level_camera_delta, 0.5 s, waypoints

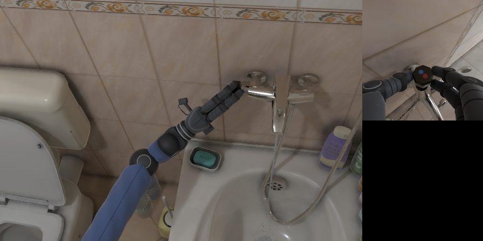R 24 1151 752, 80 -44 41, -9 -76 -64, 32, tips 0 -29 176, 15 26 177, -15 26 178. Camera 2115, -10 86 50, 99 12 0

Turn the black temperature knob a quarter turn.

R502500500522501495485t500520493i500486496m500486496
